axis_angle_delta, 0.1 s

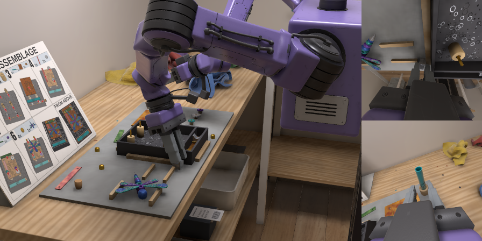R 540 -236 109, 86 -21 -46, -24 -97 0, 32. L 371 143 40, -36 10 -93, -26 -97 0, 14. Base. Camera 11 1278 597, 28 -89 -36, -95 -30 1

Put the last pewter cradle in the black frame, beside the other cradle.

left position: 0.0 0.0 0.9; gripper: 0.9
base: 0.0 0.0 0.0
